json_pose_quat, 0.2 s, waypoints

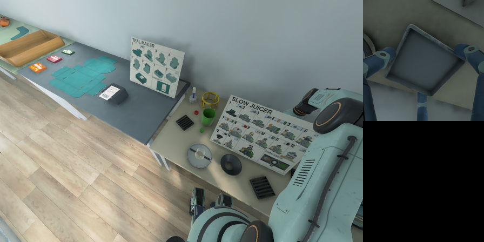R 554 -291 797, -1 -1 -100, 38 92 -1, 101, tips 0 -55 147, 54 28 147, -52 27 147. Base. Camera 43 226 1462, 52 12 -85, 23 -97 0
{"arm": {"position": [0.554, -0.291, 0.797], "rotation": [0.003, -0.195, -0.981, 0.006], "gripper": 0.101, "thumb": [0.000, -0.055, 0.147], "index": [0.054, 0.028, 0.147], "middle": [-0.052, 0.027, 0.147]}, "base": [0.000, 0.000, 0.000]}

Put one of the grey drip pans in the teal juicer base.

{"arm": {"position": [0.551, -0.298, 0.840], "rotation": [0.004, -0.195, -0.981, 0.005], "gripper": 0.086, "thumb": [0.000, -0.048, 0.147], "index": [0.035, 0.020, 0.147], "middle": [-0.032, 0.020, 0.146]}}
